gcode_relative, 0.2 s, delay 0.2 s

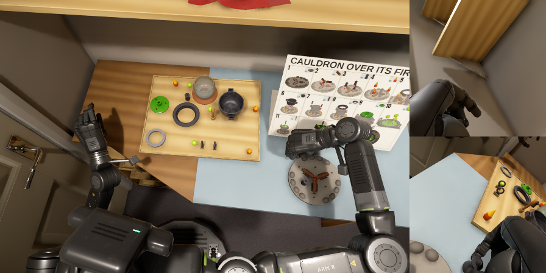R 402 -435 57, 0 0 -100, 11 99 0, 3, tips 15 33 124, 16 58 126, 7 45 63, -10 43 56, -22 42 51. L 521 213 154, 94 26 -24, -23 -9 -97, 22, tips 15 -21 124, 15 -72 125, 7 -43 74, -10 -40 66, -22 -39 60. Base. Camera 120 -179 927, 37 4 -93, 1 -100 -4

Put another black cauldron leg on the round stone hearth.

T1 G91 G1 X-9.2 Y-24.8 Z-2.7 A0.0 B0.0 C-0.2 S0.0
T2 G91 G1 X0.0 Y0.0 Z0.0 A0.0 B0.0 C0.0 S22.4
